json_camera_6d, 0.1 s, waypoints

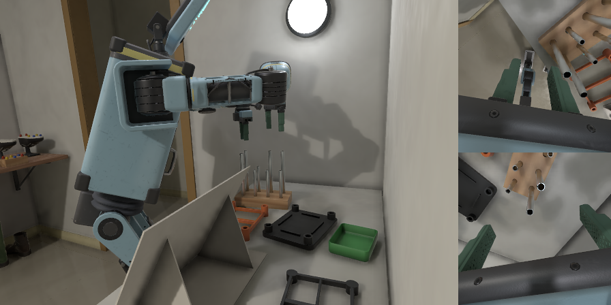R 188 -104 1166, 6 98 19, -27 -17 95, 110. L 70 -69 1286, 6 98 19, 27 17 -95, 36. Base. Camera 1176, -6 -98 -19
{"right": {"position": [0.188, -0.104, 1.166], "rotation": [-0.960, 0.110, -0.256, -0.272, -0.170, 0.947], "gripper": 0.110}, "left": {"position": [0.070, -0.069, 1.286], "rotation": [0.960, -0.111, 0.256, 0.272, 0.169, -0.947], "gripper": 0.036}, "base": [0.000, 0.000, 0.000]}

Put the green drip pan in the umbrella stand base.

{"right": {"position": [0.204, -0.078, 1.134], "rotation": [-0.990, 0.085, -0.116, -0.130, -0.183, 0.975], "gripper": 0.070}, "left": {"position": [0.069, -0.069, 1.286], "rotation": [0.961, -0.108, 0.256, 0.271, 0.169, -0.947], "gripper": 0.036}, "base": [0.000, 0.000, 0.000]}
